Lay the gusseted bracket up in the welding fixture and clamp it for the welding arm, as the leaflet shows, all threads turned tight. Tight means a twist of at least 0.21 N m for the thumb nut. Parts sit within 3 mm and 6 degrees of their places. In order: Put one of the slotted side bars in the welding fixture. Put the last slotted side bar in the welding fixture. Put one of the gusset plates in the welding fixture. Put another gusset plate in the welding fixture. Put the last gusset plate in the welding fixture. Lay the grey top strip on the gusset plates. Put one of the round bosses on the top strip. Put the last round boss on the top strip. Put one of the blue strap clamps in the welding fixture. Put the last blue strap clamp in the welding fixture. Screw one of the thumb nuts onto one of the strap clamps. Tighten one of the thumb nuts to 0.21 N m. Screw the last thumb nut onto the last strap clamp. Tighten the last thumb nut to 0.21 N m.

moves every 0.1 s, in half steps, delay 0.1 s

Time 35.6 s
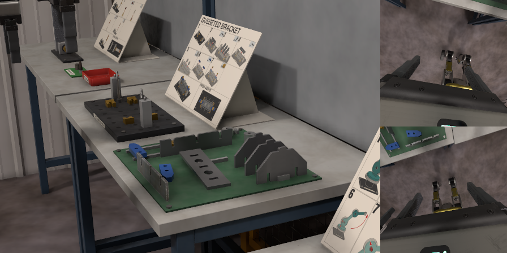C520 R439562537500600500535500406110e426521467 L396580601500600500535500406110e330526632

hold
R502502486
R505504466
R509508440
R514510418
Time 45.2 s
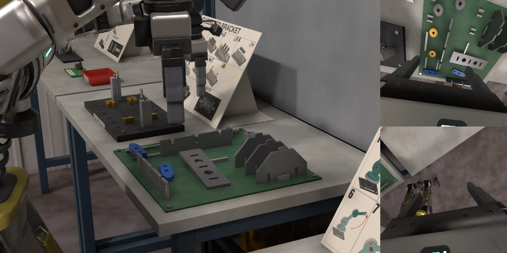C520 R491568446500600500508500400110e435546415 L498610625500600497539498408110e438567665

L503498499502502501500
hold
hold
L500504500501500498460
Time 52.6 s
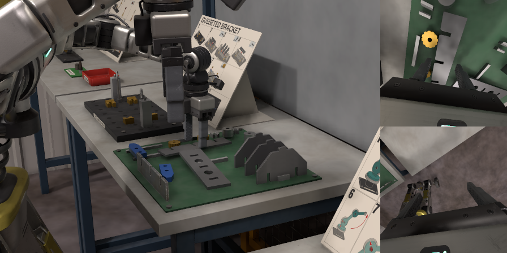C520 R491568446500600500508500400110e435545415 L498646627496600499552501414059e439578663

L500506500
L500508500
L500510500
L500510500
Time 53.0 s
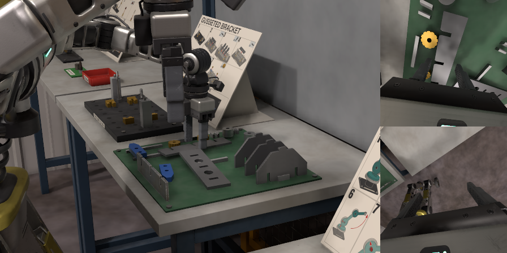C520 R491568446500600500508500400110e435545415 L498648627496600499552501414059e440579663

L500508500
hold
L500502500
hold
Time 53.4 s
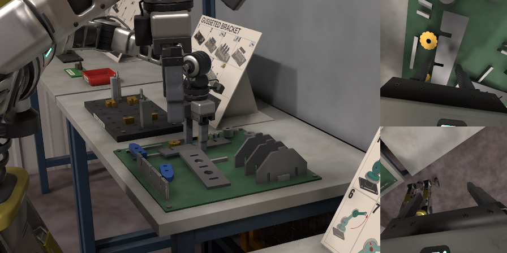C520 R491568446500600500508500400110e435545415 L498649627496600499552501414059e440579663

hold
L500500500500500500460
L500500500500500500460
L500500500500500500460
L500500500498500499490
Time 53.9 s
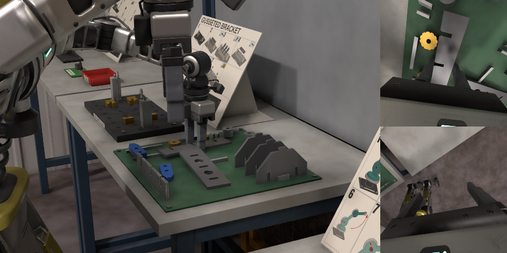C520 R491568446500600500508500400110e435545415 L498649627496600499552501414045e440579663

L500500500498500499490
L500500500500500500490
hold
hold
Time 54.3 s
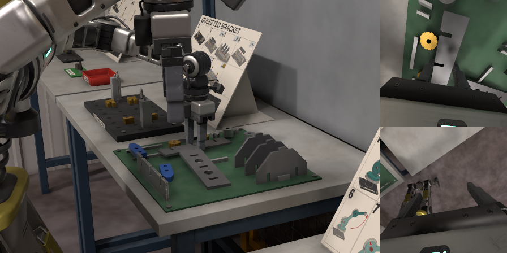C520 R491568446500600500508500400110e435545415 L498649627496600499552501414045e440579663

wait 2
R500500500500500500460 L498476499
R500500500500500500460 L499452497498498499500
R498500499500500500460 L504430487494490498500
R501500504502500501460 L507422473490482499500
